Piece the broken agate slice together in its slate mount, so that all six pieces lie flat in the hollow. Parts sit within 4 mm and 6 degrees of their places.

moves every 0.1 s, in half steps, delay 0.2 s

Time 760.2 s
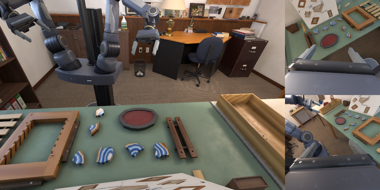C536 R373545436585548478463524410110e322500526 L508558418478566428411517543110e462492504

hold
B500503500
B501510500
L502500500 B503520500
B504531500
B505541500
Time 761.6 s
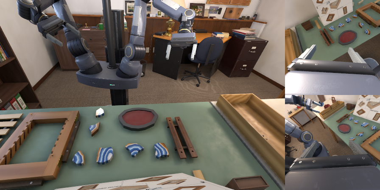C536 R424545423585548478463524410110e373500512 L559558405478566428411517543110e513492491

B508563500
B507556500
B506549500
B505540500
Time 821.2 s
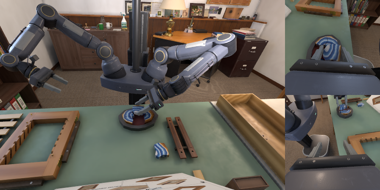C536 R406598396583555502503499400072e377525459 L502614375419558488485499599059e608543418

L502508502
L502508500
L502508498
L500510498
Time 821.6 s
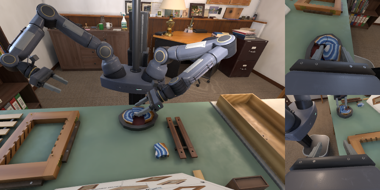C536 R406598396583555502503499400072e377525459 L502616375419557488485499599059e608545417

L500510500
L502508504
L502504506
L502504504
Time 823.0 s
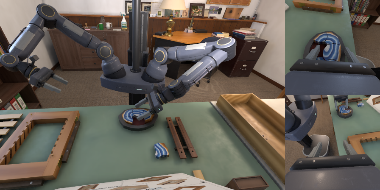C536 R406598396583555502503499400072e377525459 L502619375419557488485499599088e609547416

hold
L502494502
L502488502
L500482502
L500476500500498500500e500490508
L504474496500494500500
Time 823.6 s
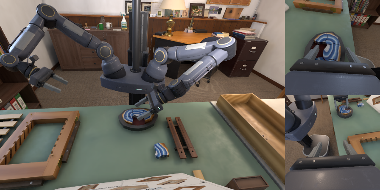C536 R406598396583555502503499400072e377525459 L502618375419557488485499599088e608545417

L506474490500486500500
L508478484500476500500
L512484478498468500500
L514492474500464500500
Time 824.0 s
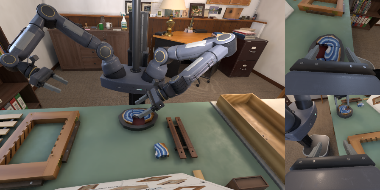C536 R406598396583555502503499400072e377525459 L503613373420558482478499597088e608540420

L514498472500460500500
L514500474500460500500
L516498474500462500500
L516498474500462500500
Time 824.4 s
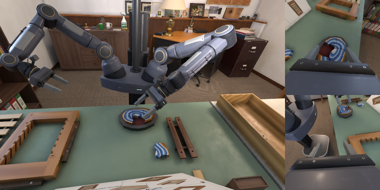C536 R406598396583555502503499400072e377525459 L505611367428558461452499588088e603531421

L514498472498460500500
L514498472498460500500
L516500474500462498500
L516500474500462498500
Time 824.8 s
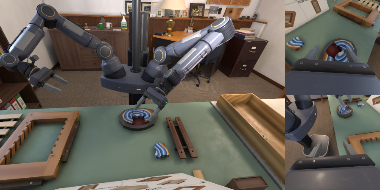C536 R406598396583555502503499400072e377525459 L509611361442557442429499570088e595525418

L514498474500462500500
L514498474500460500500e452486472
L516498474500460500500
L516498472500460500500
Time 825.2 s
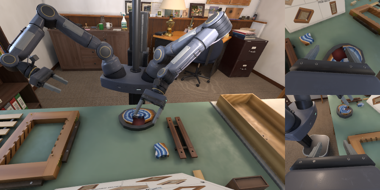C536 R406598396583555502503499400072e377525459 L512611355460558429412499548088e586521412

L516500474500462500500
L516500474500462500500
L516498474500460500500
L516498474500460500500
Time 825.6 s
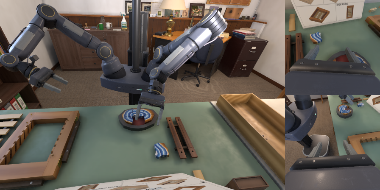C536 R406598396583555502503499400072e377525459 L515611349482558421402499521088e577521406

L514498474500462500500
L516500474500460500500
L516498474500460498500
L516498474500460498500
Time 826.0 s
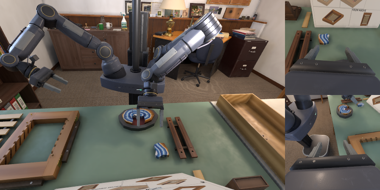C536 R406598396583555502503499400072e377525459 L518611343506558419400499493088e569523400

L516498474500462500500
L516500476500462500500
L516498476500462500500
L516500474500460500500
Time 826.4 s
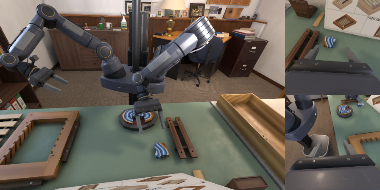C536 R406598396583555502503499400072e377525459 L521611337529558424407500464088e562527395

L516500474500460500500
L516504476500462500500
L516506476500464500500
L514506478498466500500
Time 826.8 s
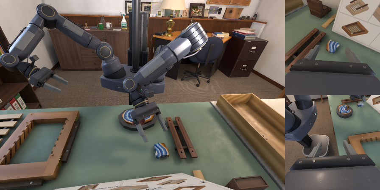C536 R406598396583555502503499400072e377525459 L524612332550559436421501439088e554532390

L512506482498470500500
L508506490500482500500
L506504494500492500500
hold
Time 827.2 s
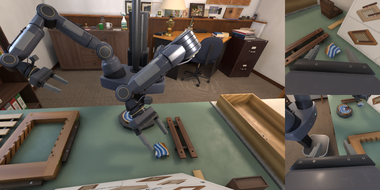C536 R406598396583555502503499400072e377525459 L527613327564558449437500422088e549538386

hold
L500498502500500502500
hold
hold
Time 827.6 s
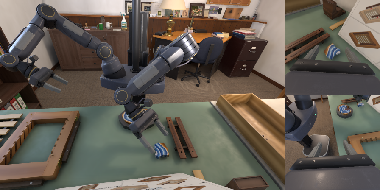C536 R406598396583555502503499400072e377525459 L527614327565558451439500421088e549538386

hold
hold
L504504500
L506510498500498500500
L510518496
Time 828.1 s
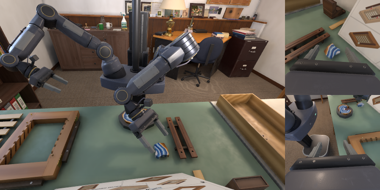C536 R406598396583555502503499400072e377525459 L527614327564559451439500421088e549538386

L510522494498498500500
L510524496
L506522498
L504518498500500500500
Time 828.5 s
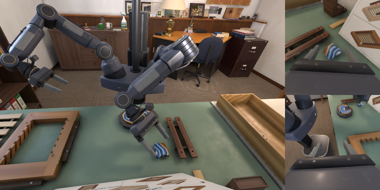C536 R406598396583555502503499400072e377525459 L529619325565558451440500420088e548541385

L502512500
hold
hold
hold
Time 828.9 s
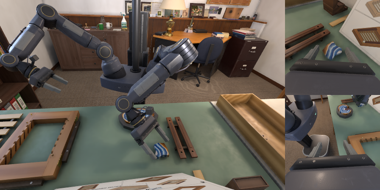C536 R406598396583555502503499400072e377525459 L529622325565558451440500420088e548543384

L502500502500500500460
L502500502500500500460
L502500502500500500460
hold
L502498500500500500460
L502498500500500500460
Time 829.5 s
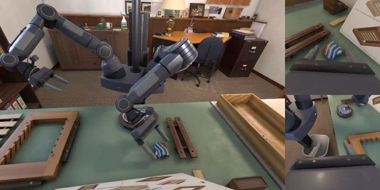C536 R406598396583555502503499400072e377525459 L529622325565558451440500420076e548543384

L502498502500500500490
L500498502500500500490
L500498502500500500490
hold
L502498502
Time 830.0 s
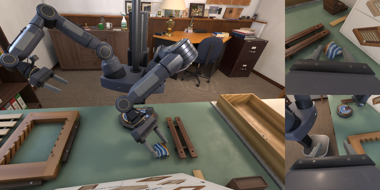C536 R406598396583555502503499400072e377525459 L529622325565558452440500420067e548543384

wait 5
L502492502
L502484502
L500474502
L500468502
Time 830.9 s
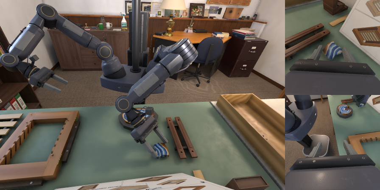C536 R406598396583555502503499400072e377525459 L529621325565558452440500420067e548542384

L498462506498506500500
L494462512500514500500
L490466518500524500500
L486474524500532500500e532468520
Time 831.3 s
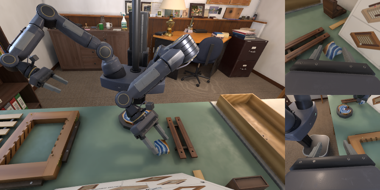C536 R406598396583555502503499400072e377525459 L528614326564558449438500422067e550537387

L484484528500536500500
L484492530500538500500
L482496530500538500500
L482498530500538500500
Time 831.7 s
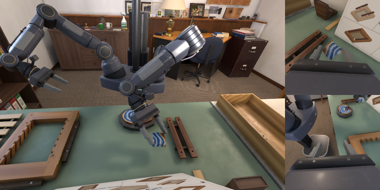C536 R406598396583555502503499400072e377525459 L525610331550558436421500438067e556530391

L482500528500538500500
L482498528500538500500
L482498530500538500500
L482498530500538500500
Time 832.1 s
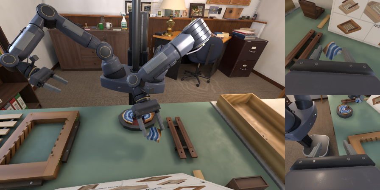C536 R406598396583555502503499400072e377525459 L521610337530558424407500463067e562525396

L482500530500538500500
L482498528500538502500
L482498530500538502500
L482498530500538500500
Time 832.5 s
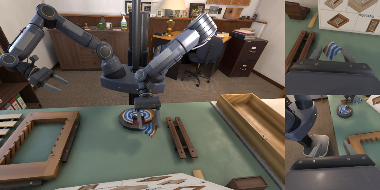C536 R406598396583555502503499400072e377525459 L516610343508558419400500491067e569522401

L482498530500540500500
L482498530500538500500
L482500530500538500500
L482498530500538500500
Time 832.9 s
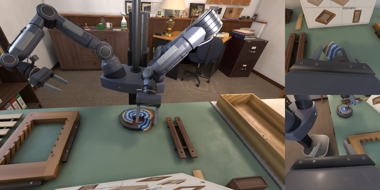C536 R406598396583555502503499400072e377525459 L512610349484558420402500519067e576519407

L482498530500538500500
L482498530500538500500
L482500530500538500500
L482502528500538502500
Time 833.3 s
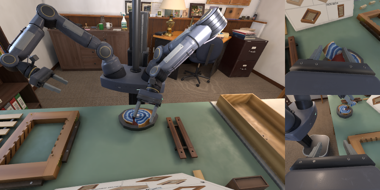C536 R406598396583555502503499400072e377525459 L508610355463558428411500546067e583519412

L486504524500532502500
L490504520500524500500
L494506512500514500500
L498506506
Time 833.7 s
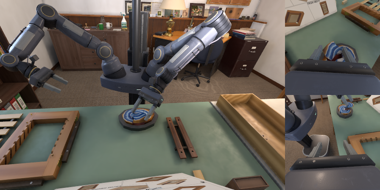C536 R406598396583555502503499400072e377525459 L504611360446559440425500567067e590522415

L500506502
hold
L502500502
hold
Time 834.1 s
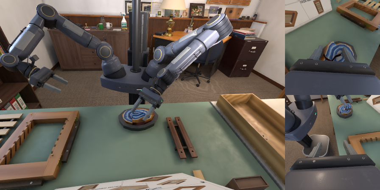C536 R406598396583555502503499400072e377525459 L503612361443559442428500570067e591524414

hold
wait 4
L502502504498502500500
L504504504
L504506504
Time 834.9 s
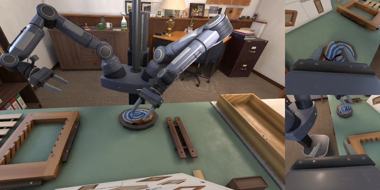C536 R406598396583555502503499400072e377525459 L504612361443559442428500570067e591524414

L502506502
L502508502
L502508502
L502508504
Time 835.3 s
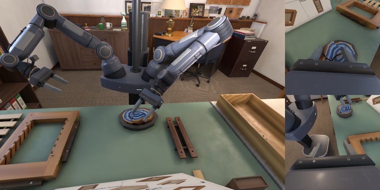C536 R406598396583555502503499400072e377525459 L504614361443558442429500570067e592526413

L500508504
L500508504
L500508502
L502506502
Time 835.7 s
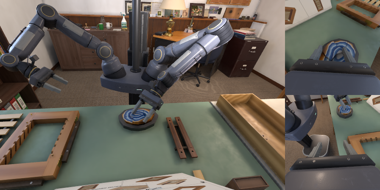C536 R406598396583555502503499400072e377525459 L504616362443558442429500570067e592528411

hold
hold
L500502502500500500530
hold
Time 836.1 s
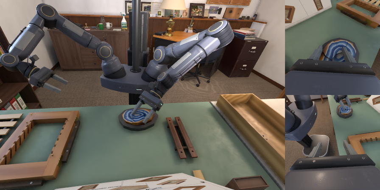C536 R406598396583555502503499400072e377525459 L504617362443558442429500570067e593530411

hold
hold
hold
L502500502
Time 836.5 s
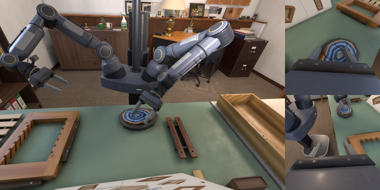C536 R406598396583555502503499400072e377525459 L504617362442558442429499570090e593530411

hold
L502500502500500498500
hold
hold
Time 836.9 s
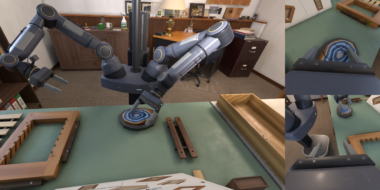C536 R406598396583555502503499400072e377525459 L504617362443558442429500570097e593530411

L500492500
L500482500
L500464502
L502452504
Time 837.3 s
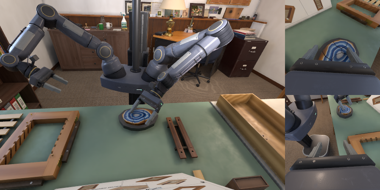C536 R406598396583555502503499400072e377525459 L504615362443558442429500570097e592528412

L506440510
L512434518
L520430530
L526432538
